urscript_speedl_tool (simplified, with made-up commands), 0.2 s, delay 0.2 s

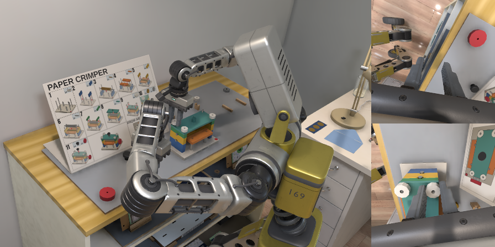R 52 883 1307, 0 100 0, -83 0 56, 23. L -23 847 981, 0 100 0, -83 0 56, 33. Base. Camera 1016, 6 56 82, 99 -10 0

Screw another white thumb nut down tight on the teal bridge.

right: speedl(in_tool([0.000, 0.000, 0.000, 0.00, 0.00, -0.54]), a=5)
right: rq_move(177)
left: speedl(in_tool([0.000, 0.000, 0.000, 0.00, 0.00, 0.00]), a=5)
left: rq_move(179)
set_base([0.000, 0.000, 0.00])
